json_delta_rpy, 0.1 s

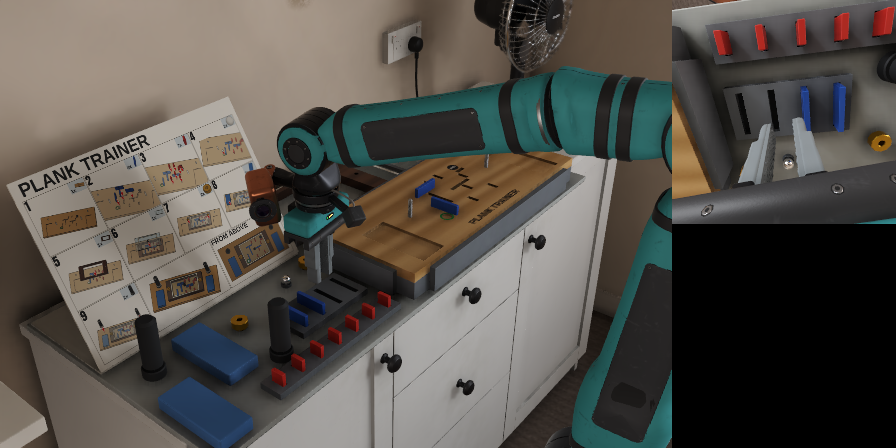R 435 248 79, 0 -1 -100, -51 86 -1, 20. Camera -563 661 792, 79 -35 -50, -42 -91 -3

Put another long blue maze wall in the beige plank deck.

{"arm": {"position": {"x": -2.6, "y": 4.8, "z": -3.9}, "rotation": {"roll": 0.0, "pitch": 0.1, "yaw": -1.2}}}
